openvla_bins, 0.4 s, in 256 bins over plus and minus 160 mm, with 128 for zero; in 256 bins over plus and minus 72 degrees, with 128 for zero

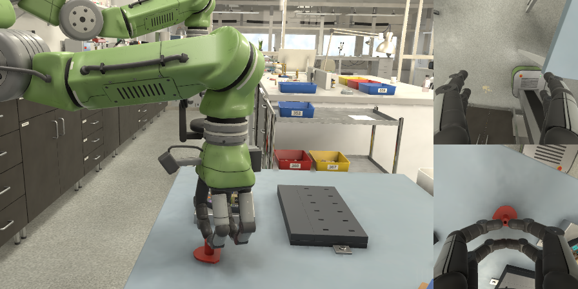R 7 140 597, -3 97 23, -31 -23 92, 7, tips 18 -12 131, 18 11 131, -18 6 130, -18 -5 130. L -56 -136 1153, -2 97 24, 8 24 -97, 126, tips 18 74 147, 18 -74 147, -18 -74 147, -18 74 147. Base. Camera 298, 2 -97 -24

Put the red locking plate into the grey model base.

131 82 127 128 127 128 0 128 128 128 128 128 128 128 128 128 128 128 128 128 128 128 128 128 128 255 128 128 128 128 128 128 128 128 128 128 128 128 128 128 128
